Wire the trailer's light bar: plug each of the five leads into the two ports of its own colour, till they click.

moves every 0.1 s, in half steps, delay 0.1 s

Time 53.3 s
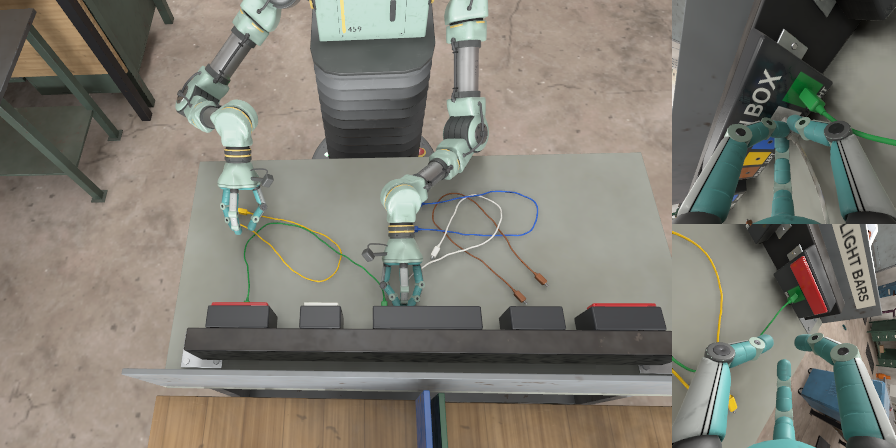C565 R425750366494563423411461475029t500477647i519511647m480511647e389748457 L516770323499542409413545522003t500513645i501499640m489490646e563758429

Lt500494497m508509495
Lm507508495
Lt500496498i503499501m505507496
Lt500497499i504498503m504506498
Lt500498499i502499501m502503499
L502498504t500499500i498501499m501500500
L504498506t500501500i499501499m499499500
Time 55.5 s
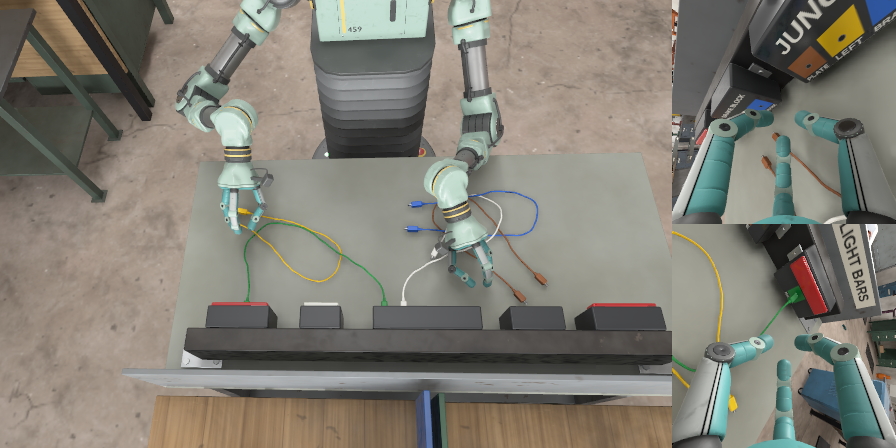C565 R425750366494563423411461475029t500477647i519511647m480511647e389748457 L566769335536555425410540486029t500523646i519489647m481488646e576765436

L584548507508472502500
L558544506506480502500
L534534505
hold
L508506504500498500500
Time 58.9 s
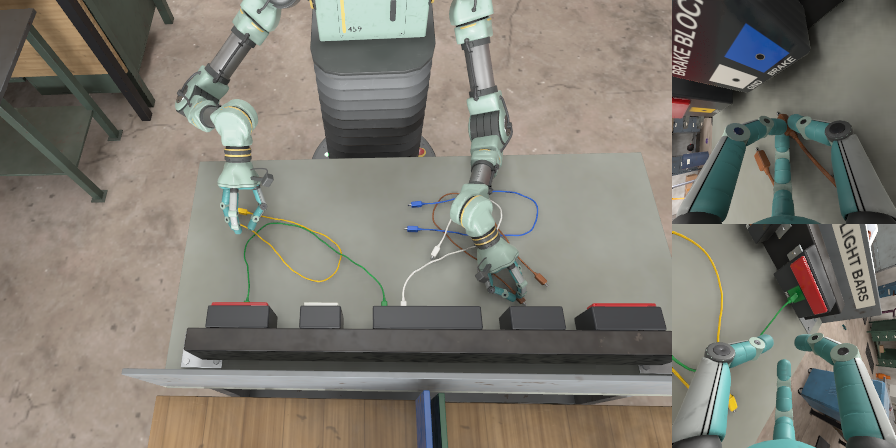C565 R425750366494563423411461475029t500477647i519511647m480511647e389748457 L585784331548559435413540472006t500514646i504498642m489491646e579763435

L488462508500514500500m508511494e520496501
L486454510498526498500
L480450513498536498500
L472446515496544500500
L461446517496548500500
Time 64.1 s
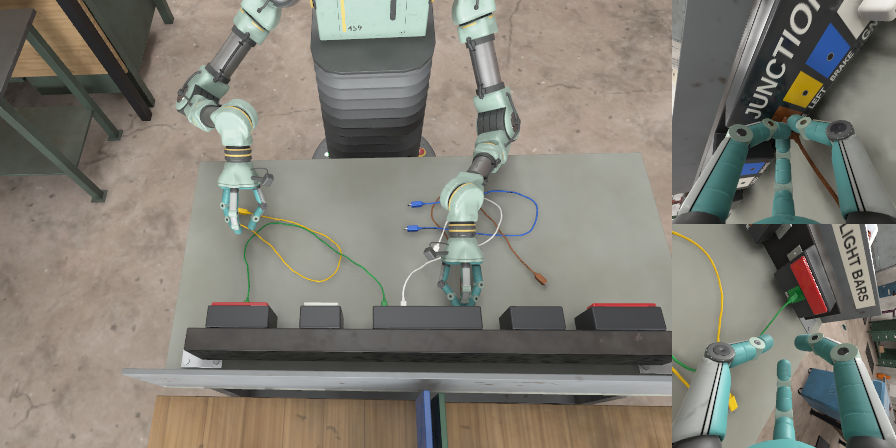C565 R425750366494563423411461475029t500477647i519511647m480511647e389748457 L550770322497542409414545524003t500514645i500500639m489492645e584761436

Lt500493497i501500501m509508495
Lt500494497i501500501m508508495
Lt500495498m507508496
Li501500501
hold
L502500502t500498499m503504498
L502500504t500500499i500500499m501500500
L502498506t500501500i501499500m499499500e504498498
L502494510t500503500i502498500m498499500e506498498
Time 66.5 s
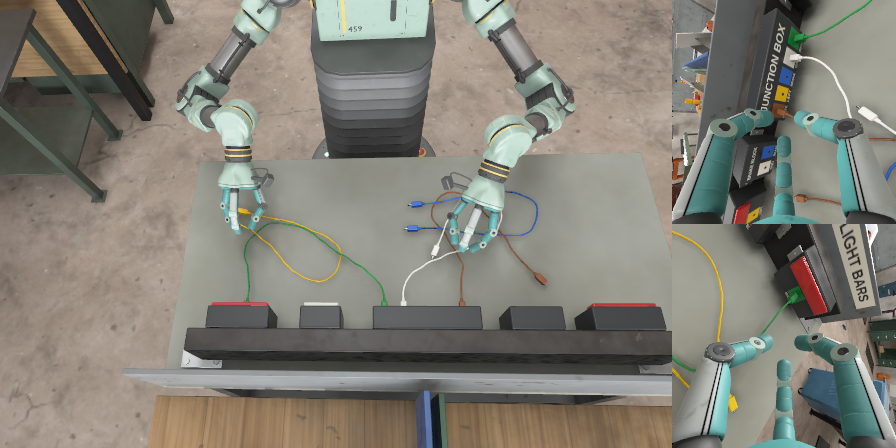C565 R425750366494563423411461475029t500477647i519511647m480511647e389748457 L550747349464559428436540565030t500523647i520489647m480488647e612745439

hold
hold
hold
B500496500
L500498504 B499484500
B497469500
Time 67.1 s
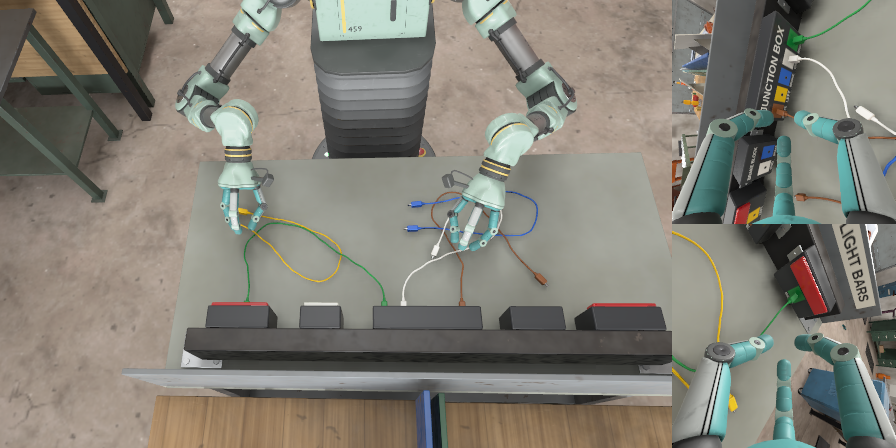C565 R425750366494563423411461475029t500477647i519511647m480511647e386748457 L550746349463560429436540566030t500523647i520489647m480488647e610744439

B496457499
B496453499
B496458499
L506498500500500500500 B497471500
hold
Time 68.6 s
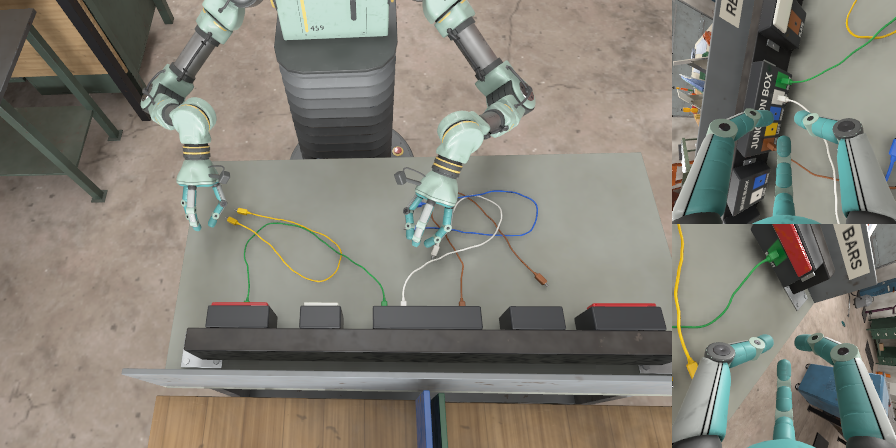C565 R401750369494563423411461475029t500477647i519511647m480511647e365748460 L526746352463560429437540566030t500523647i520489647m480488647e589744441

hold
hold
L506508508
L514524514
L523544525
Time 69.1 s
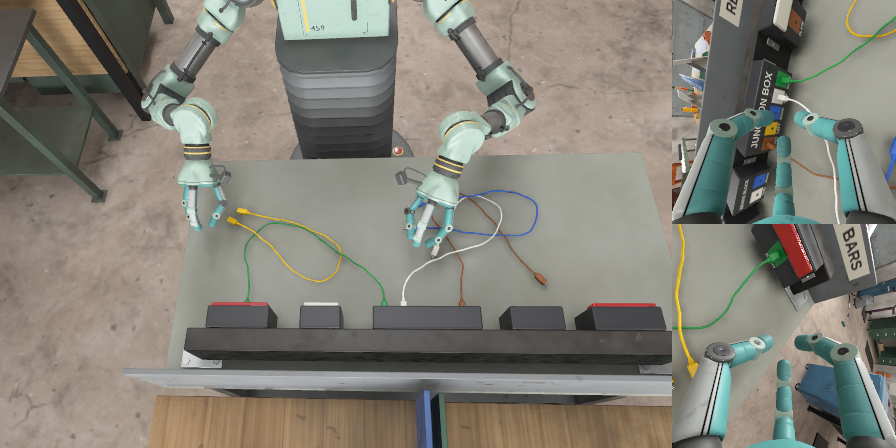C565 R401750369494563423411461475029t500477647i519511647m480511647e365748460 L526747353463560429437540566030t500523647i520489647m480488647e590744442

L531558533
L539574541
L545584545498498500500
L547590549
L547592549
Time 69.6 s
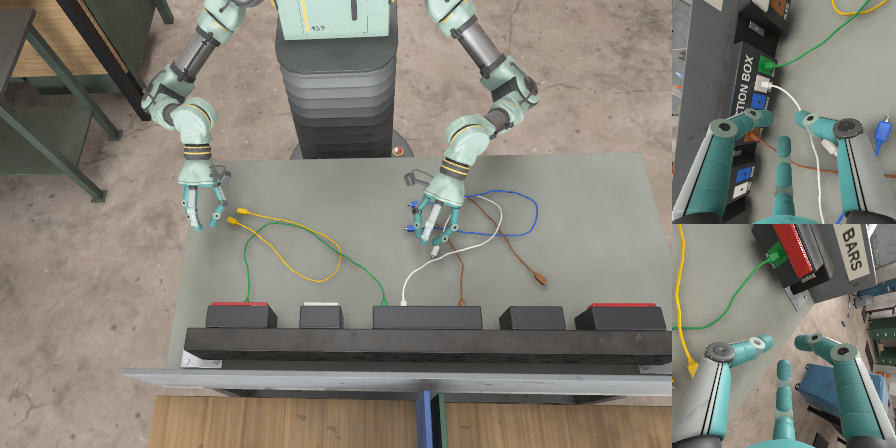C565 R401750369494563423411461475029t500477647i519511647m480511647e365748460 L533761359464560429436540566030t500523647i520489647m480488647e596752455

L545584545498500502500
L539574541
L531554533
L521538525
L514522514
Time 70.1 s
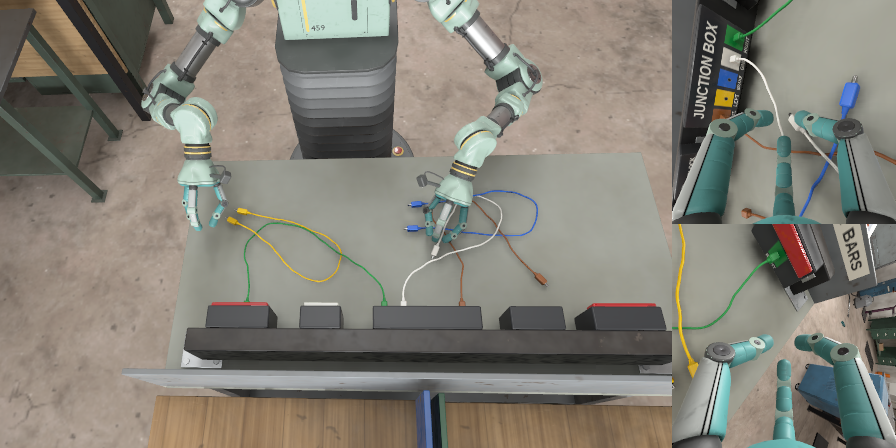C565 R401750369494563423411461475029t500477647i519511647m480511647e365748460 L541776367463559428436540565030t500523647i520489647m480488647e601756468

hold
L502502504
hold
hold
L496500494500498500500
L492504484
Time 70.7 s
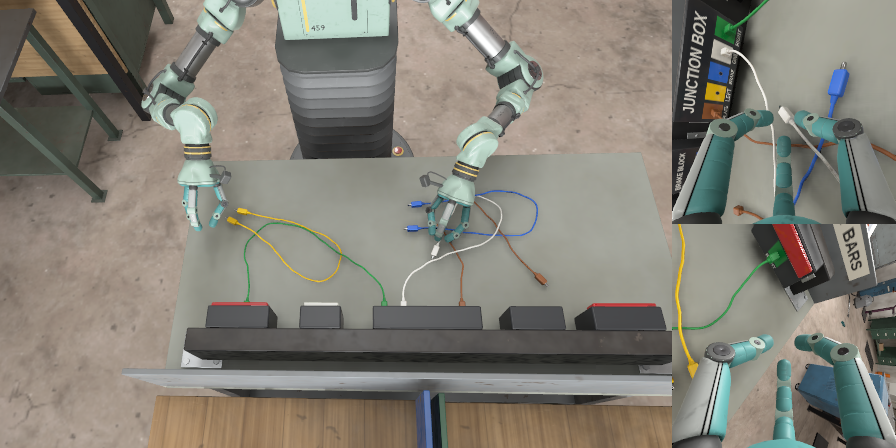C565 R401750369494563423411461475029t500477647i519511647m480511647e365748460 L543779368463559428436540565030t500523647i520489647m480488647e602756469

L491512476500496500500
L491518474500496498500
L491522478
L492522486t500496500i496502500m504503500
L496518492498498500500t500488500i490506500m511506500
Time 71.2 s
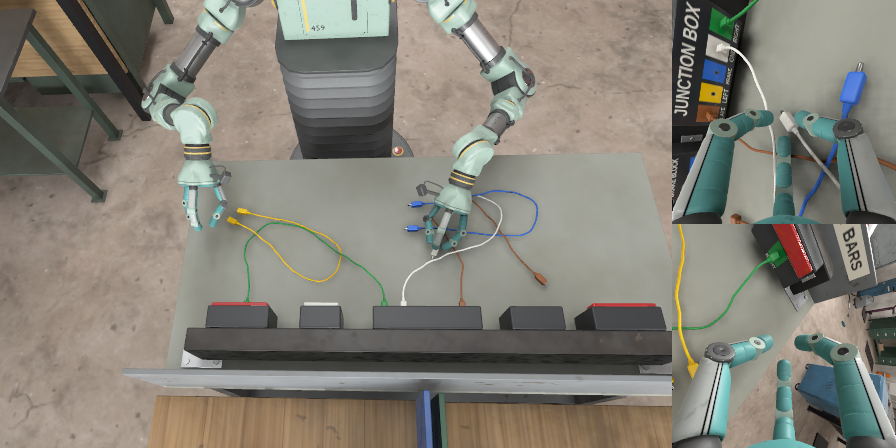C565 R401750369494563423411461475029t500477647i519511647m480511647e365748460 L541782364465559427435540564029t500522647i520489647m480488647e598759466

L498512498t500496499i495503498m505503498
L500508500t500498500i498501500m503502500
L502504502500500500500t500498500i499501500m503502499
L502504502t500494498i494503498m506504497
Lt500492497i491505496m510506495
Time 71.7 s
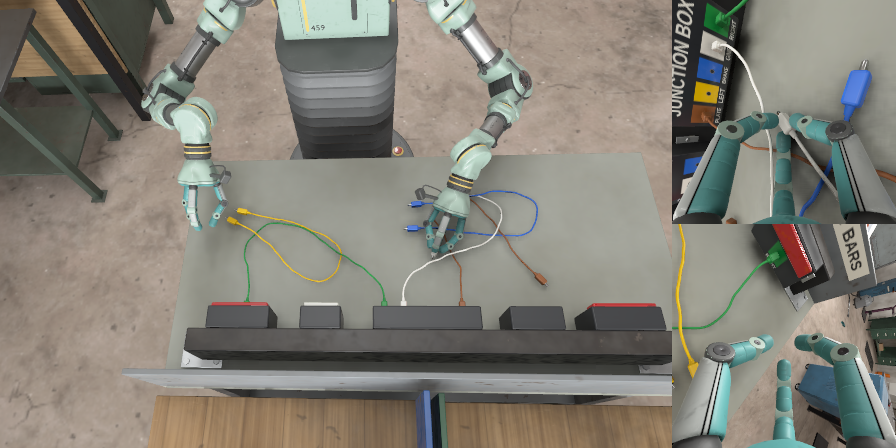C565 R401750369494563423411461475029t500477647i519511647m480511647e365748460 L541784363466559427434541563013t500515647i512493646m487491647e596760466

hold
hold
L500500502
hold
L502496502t500492496i495503497m510509494
L504486500t500491496i494504497m511510494
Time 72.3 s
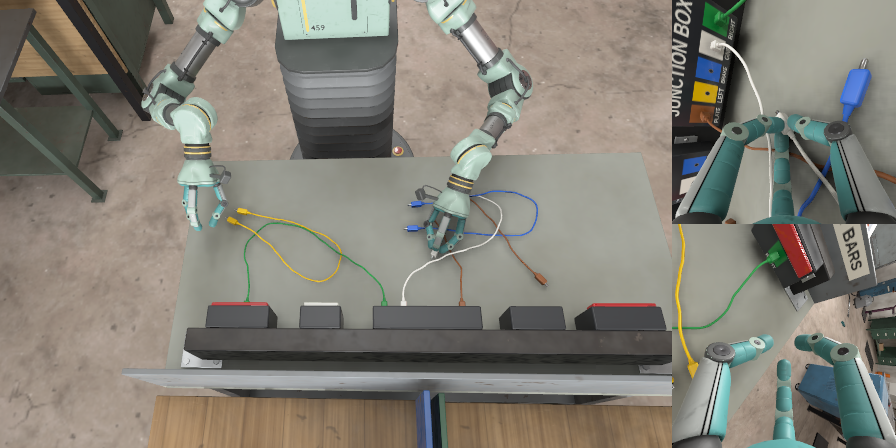C565 R401750369494563423411461475029t500477647i519511647m480511647e365748460 L541784363466559427434541563008t500513646i507496644m489490646e596760466

L510468496500498500500
L518446493498494500500t500494498i498501499m507508496
L534428487498488500500t500494497
L555416480496482500500
L575418470496478502500
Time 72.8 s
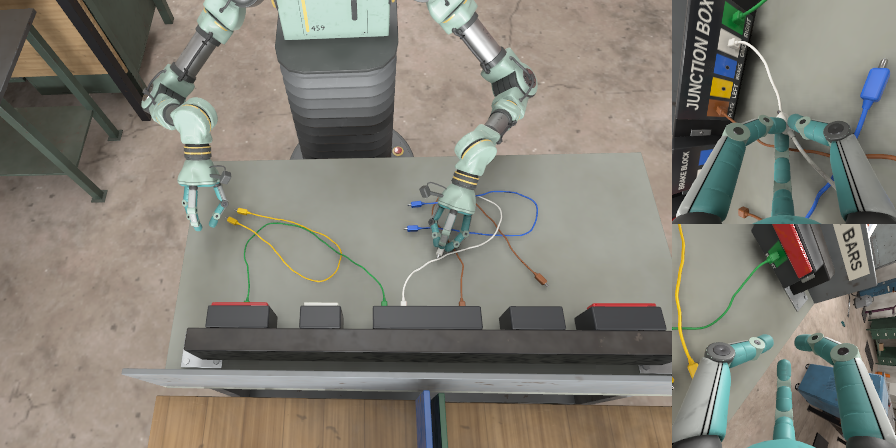C565 R401750369494563423411461475029t500477647i519511647m480511647e365748460 L546775360470558425431541560007t500514646i506497643m489491647e599756464

L593428461496478502500
L603448455496478502500
L611464451496478500500
L615480451496476500500
L618486449496476500500
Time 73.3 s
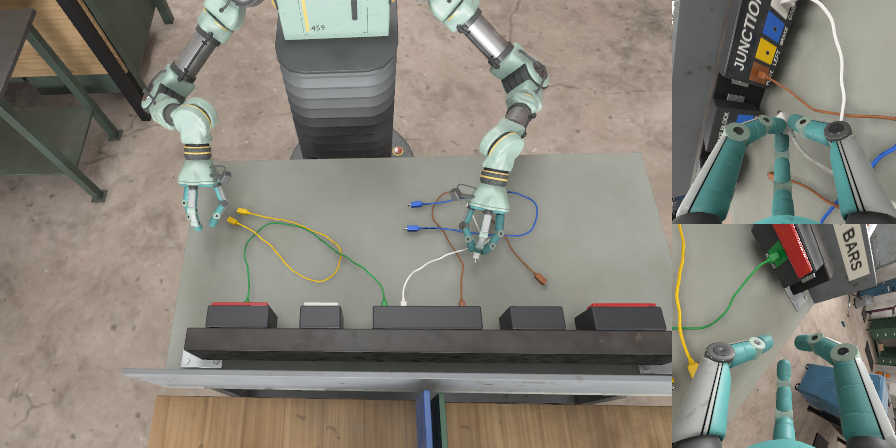C565 R401750369494563423411461475029t500477647i519511647m480511647e365748460 L566765351481556419423542547007t500514646i506497643m489491647e603749462

L616494445496476502500
L612500439496476502500
L596512435496478502500
L576520432496480500500
L550524439496484500500t500493496i497501498m509508494
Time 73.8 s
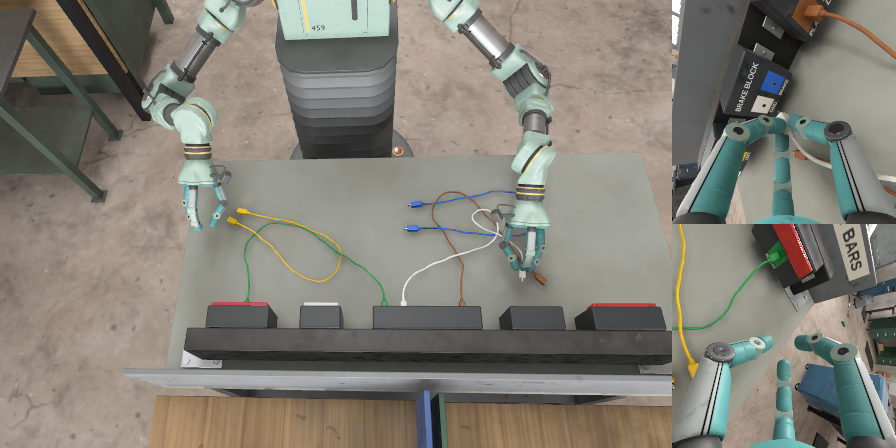C565 R402750369494563423411461475029t500477647i519511647m480511647e365748460 L586766340492554416416542535007t500514646i506497643m489491647e602747459

L527522453t500492496i496502497m510509493
L511516470498494498500t500491496i495503497m511510493
L502510484t500492496i497501498m509508494
L500502494t500494498i499500500m507507496
hold
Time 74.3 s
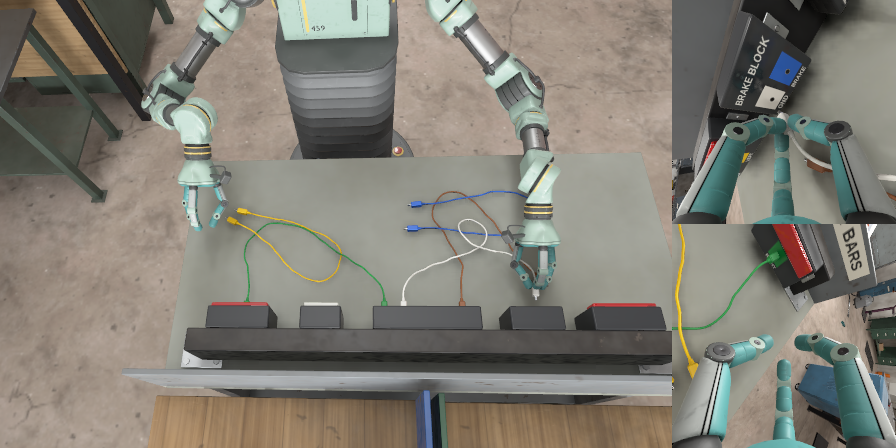C565 R401750369494563423411461475029t500477647i519511647m480511647e365748460 L591770331498553415415543529007t500514646i506497643m490491646e596748452

Lt500493497
hold
hold
L496500492498496502500
L495502482494492502500
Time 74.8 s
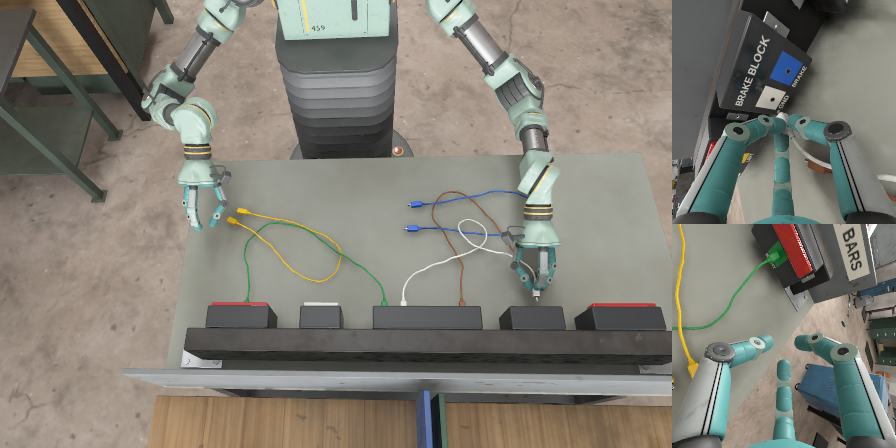C565 R401750369494563423411461475029t500477647i519511647m480511647e365748460 L592770331498553415414543529007t500514646i506497643m489490647e596748451

L493502474492490502500
L493502472492490500500
L495500476494492500500
L497498480
L497496480
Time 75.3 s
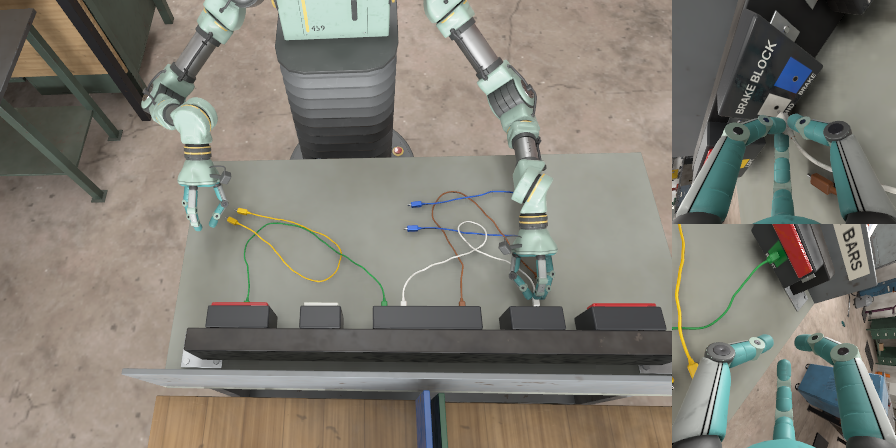C565 R401750369494563423411461475029t500477647i519511647m480511647e365748460 L591771325503549413413543522007t500514646i506497643m489490647e590750447

L497496480
L496496486
Li498501499m508508495
Lt500492496i497502498m510509494
Lt500491496i496502498m511510493
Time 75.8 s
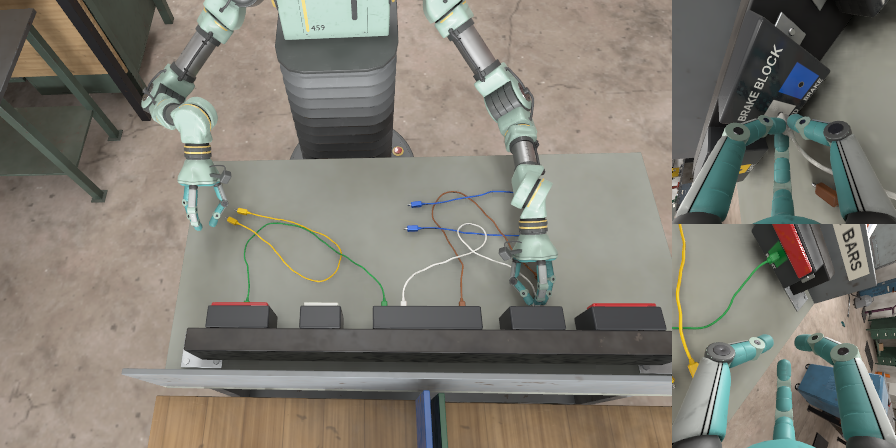C565 R401750369494563423411461475029t500477647i519511647m480511647e365748460 L590771323503549413413544521006t500513646i505497643m489491646e588749445

hold
L498498498
L498498496496500500500t500486493i490506493m518514488
L498500492492500500500t500480488i484510487m524517481
L496502490490500500500i484510487
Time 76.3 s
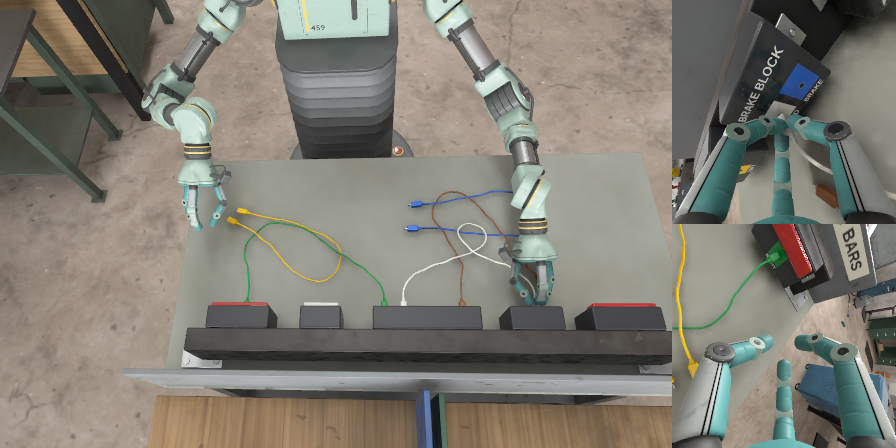C565 R401750369494563423411461475029t500477647i519511647m480511647e365748460 L590771323503548413413544521005t500513646i505497642m490491646e588749444

L496502488488500500500
L496502486486500502500
L496502488486500502500
L494500488
hold
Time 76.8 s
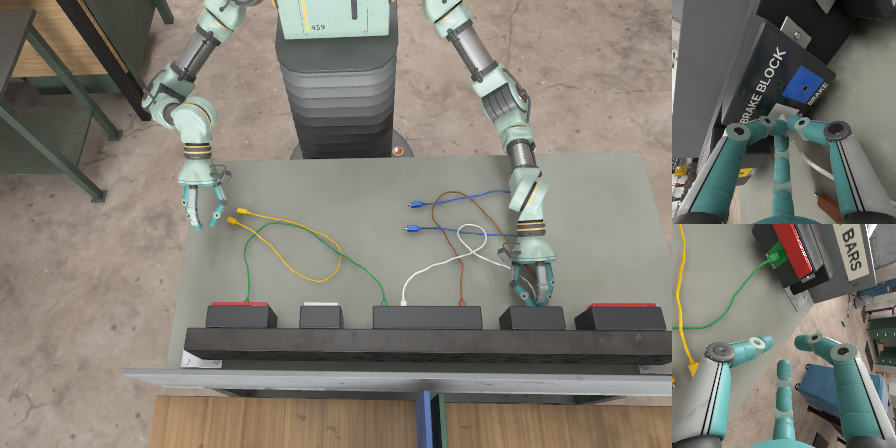C565 R401750369494563423411461475029t500477647i519511647m480511647e365748460 L590771321503541409413545517004t500512645i504498641m490491646e587751445

hold
Li486509489m524518481
Li485509489m523517482
hold
Lt500483491i487508491m521516485
L496500496t500486493i491505494m517514488
L498502502t500489495i494504497m514512491
L498502504t500490495i496503498m512511492
L500502506t500492496i497502499m510510493
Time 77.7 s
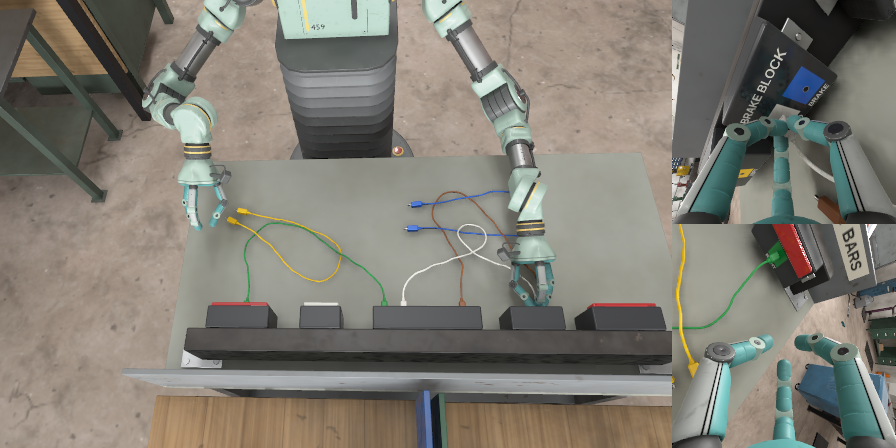C565 R401750369494563423411461475029t500477647i519511647m480511647e365748460 L590771321503540408412545516004t500512646i503498641m490490646e587752446

Lt500492497i498502499m509510494
Lt500493497i498501499m508510495
Lt500494497i499501499
Lm507509495
hold
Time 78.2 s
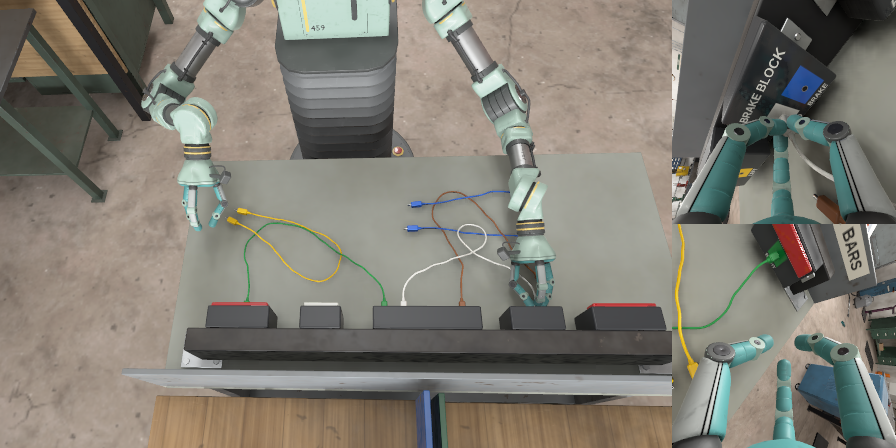C565 R401750369494563423411461475029t500477647i519511647m480511647e365748460 L590771322503540408412545517005t500513646i504497642m490490646e587752446

Li499501500
L498500504t500497499m503505498
Lt500499500i499500500m500500501
Lt500501500i501499500m499499500
L500500504t500503500i503499500m498499500
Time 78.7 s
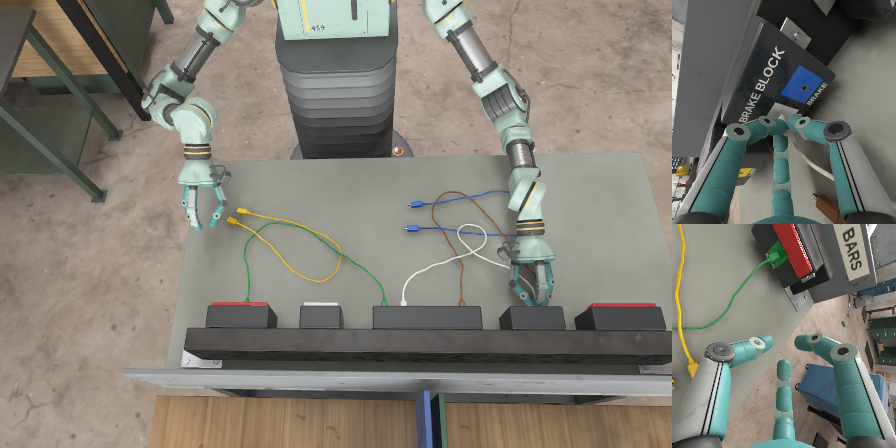C565 R401750369494563423411461475029t500477647i519511647m480511647e365748460 L590771322503540408412545517007t500513646i504497642m489488647e587752447

Lt500504500i504498500m496499499
L500498504t500508500i510495502m492498500
Li513493503m493500500
Li511494503
Lm497501500
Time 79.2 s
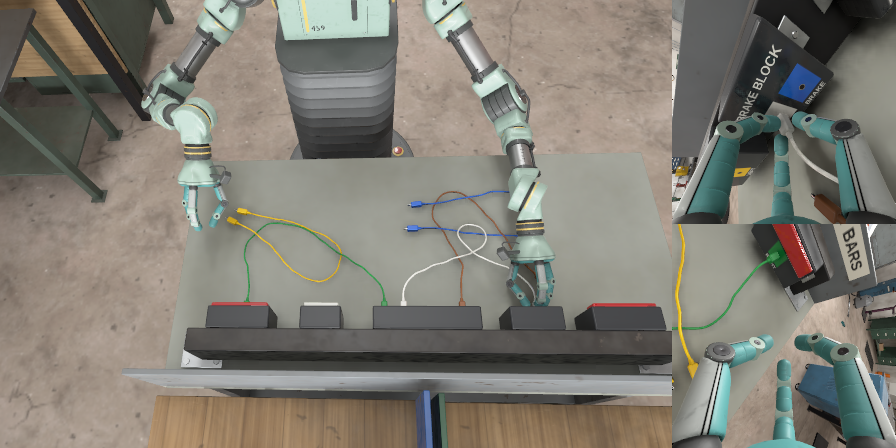C565 R401750369494563423411461475029t500477647i519511647m480511647e365748460 L590772322503540408412545517025t500522646i515491644m482487646e587753447

Lt500501500i503499501
L500494504i501499501m499501500
L500492508
L497482520
L495472534
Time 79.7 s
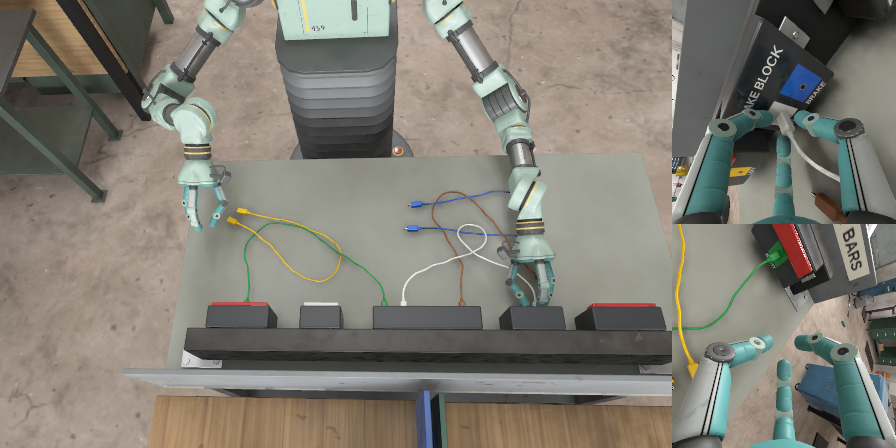C565 R401750369494563423411461475029t500477647i519511647m480511647e365748460 L590771323503540408412545517030t500523646i520488646m480488646e588753448

L491464548500508498500
L480460557502524498500
L472466563502538496500
L462474565504546496500
L454484563506548494500
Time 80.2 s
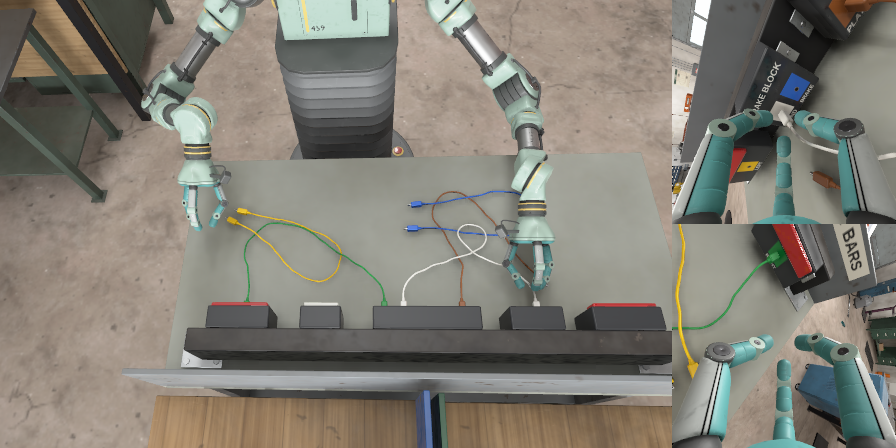C565 R401750369494563423411461475029t500477647i519511647m480511647e365748460 L586765333489541409417547531030t500523646i520488646m480488646e599750457

L448488561506550494500
L444494558506550494500
L442496556504550496500
L442500552504550496500
L440502552504550496500
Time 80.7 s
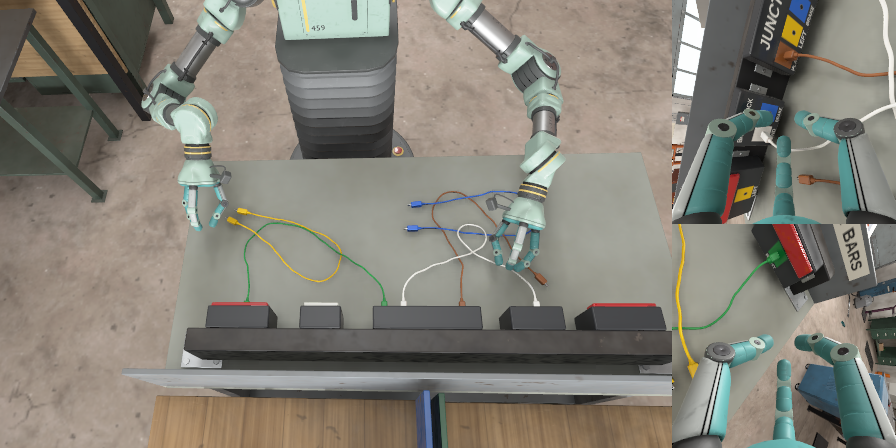C565 R401750369494563423411461475029t500477647i519511647m480511647e365748460 L576764344465545418432548555030t500523646i520488646m480488646e607743462

L439502550506550496500
L439502550506550496500
L439502550506550494500
L439504550504550494500
L439504550504550494500
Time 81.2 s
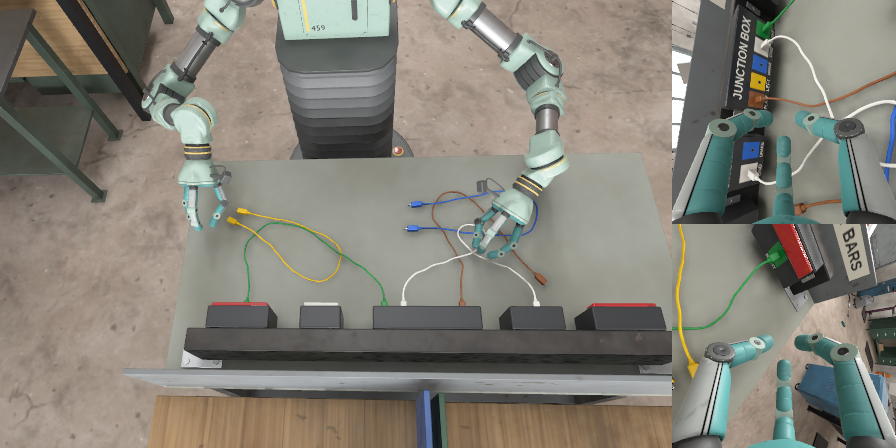C565 R401750369494563423411461475029t500477647i519511647m480511647e365748460 L562766355439550438459547578030t500523646i520488646m480488646e608741461

L439504550504550496500
L439504548506548496500
L439508548506548496500
L441510548506548494500
L441514548504550494500
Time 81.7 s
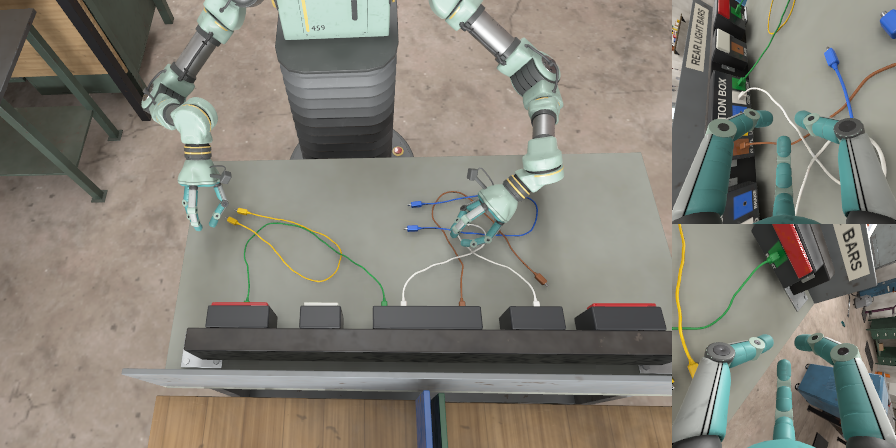C565 R401750369494563423411461475029t500477647i519511647m480511647e365748460 L549768365424553463489545589030t500523646i520488646m480488646e604742457

L441520548504550494500
L443528546504550494500
L449534541506546494500
L459536535506542496500
L467534527504534496500
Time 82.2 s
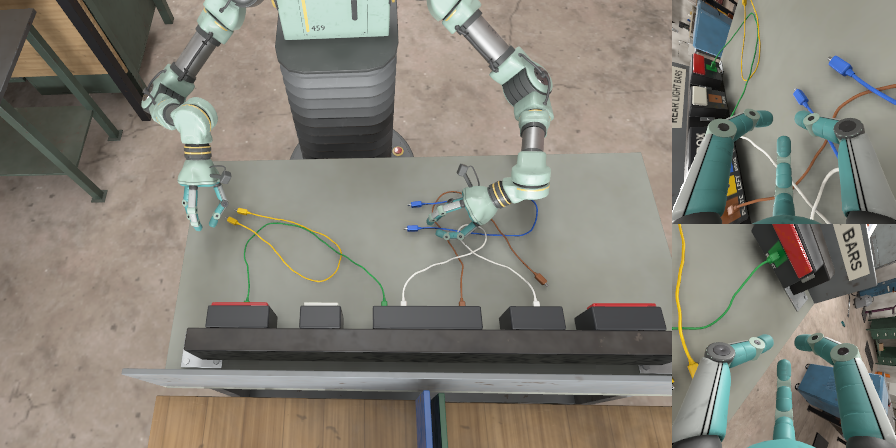C565 R401750369494563423411461475029t500477647i519511647m480511647e365748460 L539774374418557491520542588030t500523646i520488646m480488646e598743449

L475530521502526498500
L486520516
L492512510500508498500
hold
hold
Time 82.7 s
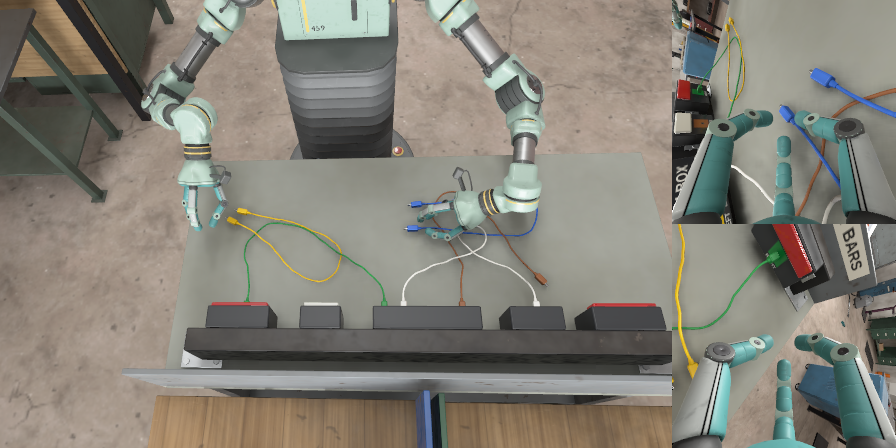C565 R401750369494563423411461475029t500477647i519511647m480511647e365748460 L535778377419558502531541586030t500523646i520488646m480488646e594744446

hold
L490500502
L478504501
L468512501
L464518501
L470522501500498500500
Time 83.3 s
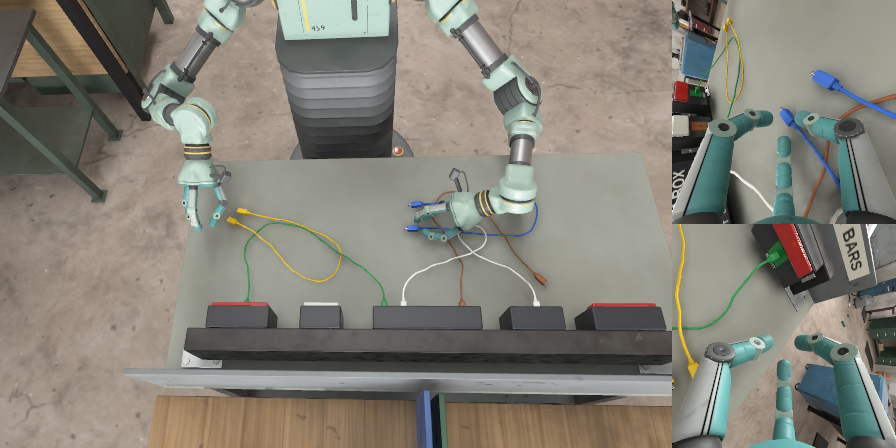C565 R401750369494563423411461475029t500477647i519511647m480511647e365748460 L532780377419558502531541586030t500523646i520488646m480488646e592745445

L478522501t500497500i497502500m503502500
L488518502t500489500i490506500m510506500
L494514502
L498508502t500498499i497502498m504502498
L500504502t500496497i494504496m507505495
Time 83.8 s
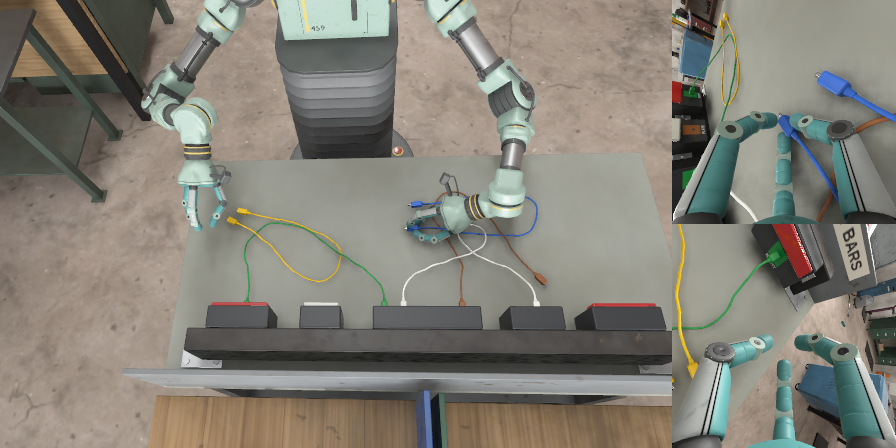C565 R401750369494563423411461475029t500477647i519511647m480511647e365748460 L529784377419558501531541586015t500515647i513492647m486492647e591747445

Li495503496m507506495
L502502502
Lm505506497
hold
hold
L502490498500500498500t500494498i497502499m508508496
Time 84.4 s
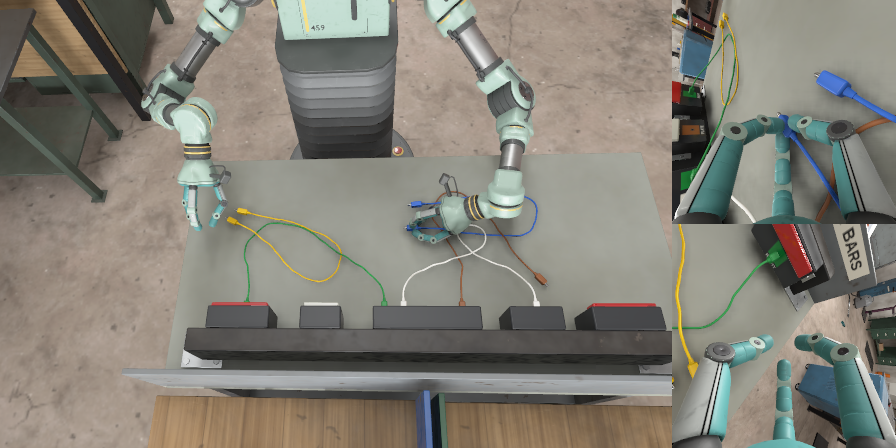C565 R401750369494563423411461475029t500477647i519511647m480511647e365748460 L528784377419558501531541586008t500514645i507496642m488491645e590748445

L502480494i496502498m508509495
L500470492500490500500t500493497i496502498
L500464490500480500500t500494498i499501500m506508496
L500460488498468502500
L500456486498460502500
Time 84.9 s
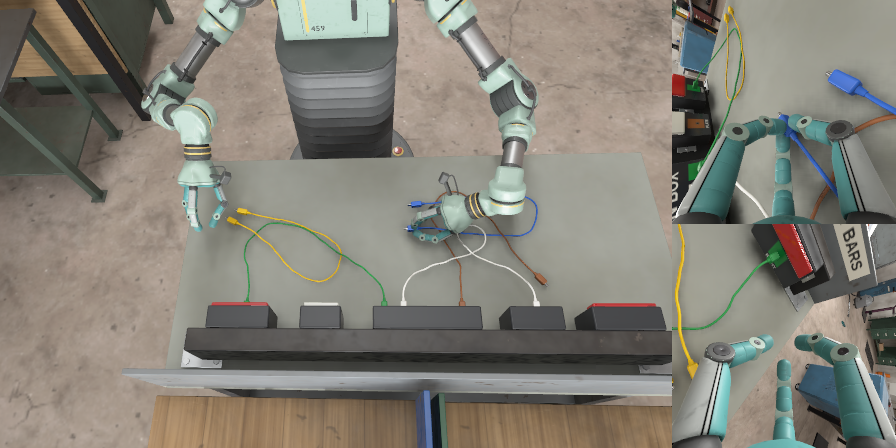C565 R401750369494563423411461475029t500477647i519511647m480511647e365748460 L529780375419559495523540589007t500514646i505497642m488492646e593746447

L499456480498454502500
L499456476498452502500t500493496m507509495
L499458470498450502500
L497460468498452502500
L497466466498452502500
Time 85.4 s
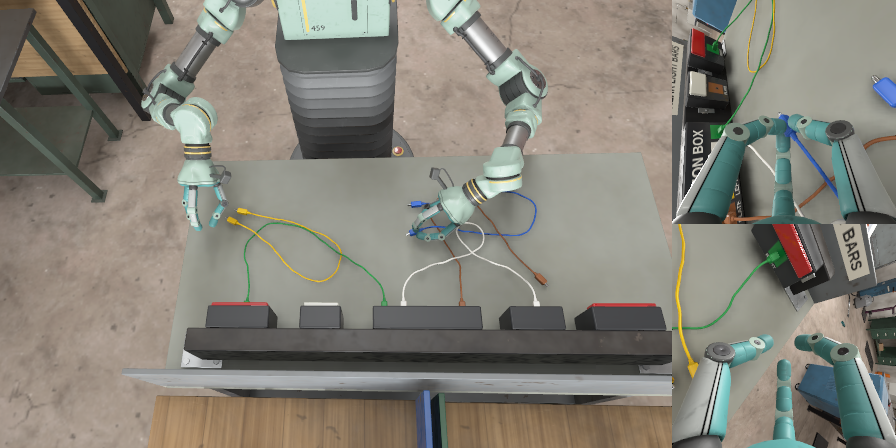C565 R401750369494563423411461475029t500477647i519511647m480511647e365748460 L529772368425558468493541591007t500514645i505497642m488492646e599745452

L497472462496452502500
L497476460496450504500t500494497i499501499m506510495
L497480458496450504500
L497484456498452502500
L495488454498452502500
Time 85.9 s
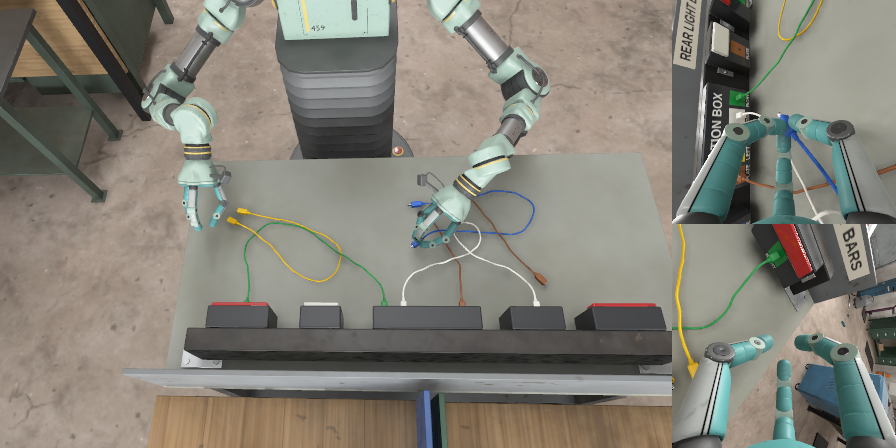C565 R401750369494563423411461475029t500477647i519511647m480511647e365748460 L529768359439557444463542583007t500515646i504498642m488493646e599746453

L495490452498452502500
L495492454496450502500
L497494452496450502500
L497496452496450502500t500492497i498501499m507510495
L497498452498450502500
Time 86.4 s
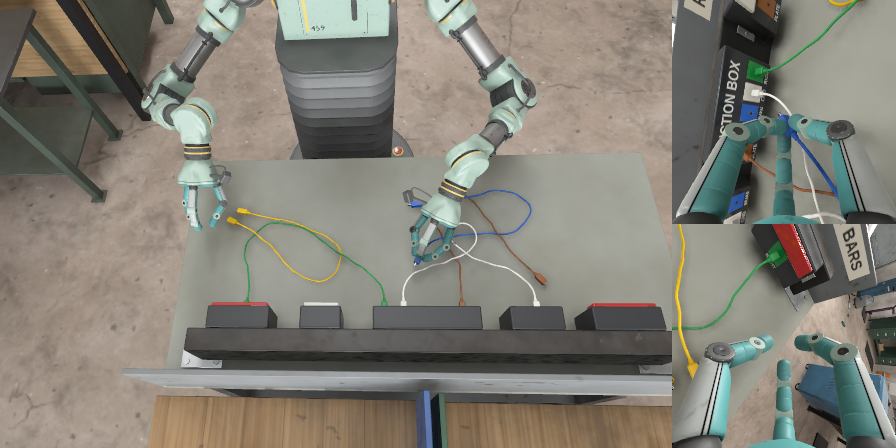C565 R401750369494563423411461475029t500477647i519511647m480511647e365748460 L528767349460555426438543566007t500515646i504498642m488493646e591751449

L497500452498450502500
L495502452498450502500
L495504454498450502500
L495506458498454502500
L497508464498460502500
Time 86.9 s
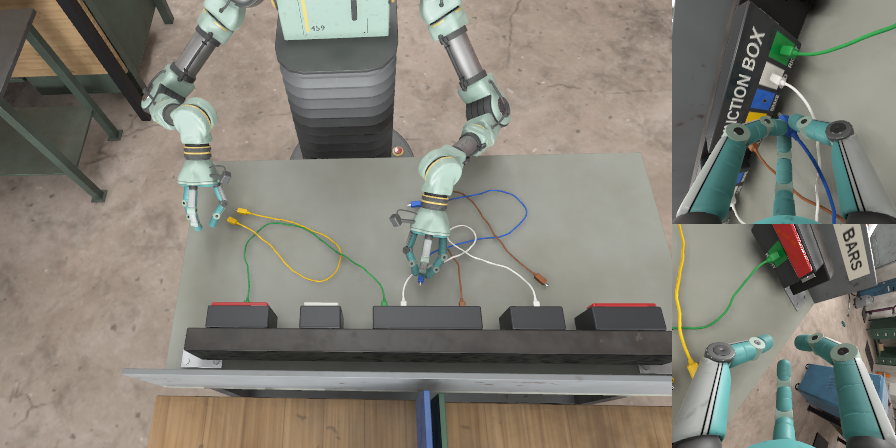C565 R401750369494563423411461475029t500477647i519511647m480511647e365748460 L528768338486554417419542541006t500515646i504498641m487493646e575758443

L499506470498472500500
L499508476498482500500t500491496i500501500m508511494
L500504484
L500502492
hold
